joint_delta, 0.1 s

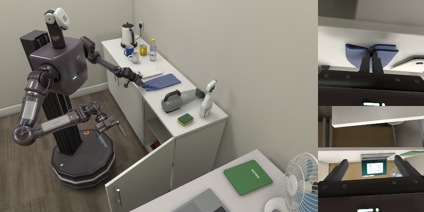R joints 13 59 -37 131 10 -86 72, 508 -290 876, 71 -41 -57, 50 87 0, 110. L joints -30 42 -1 126 18 -73 56, 419 413 756, 48 48 -73, -71 71 0, 6. Torso joints 626. Camera 952 -1010 1802, -21 74 -64, 96 29 2

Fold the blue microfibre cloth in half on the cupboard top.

R500499500500500500499500 L498501496503502495500538
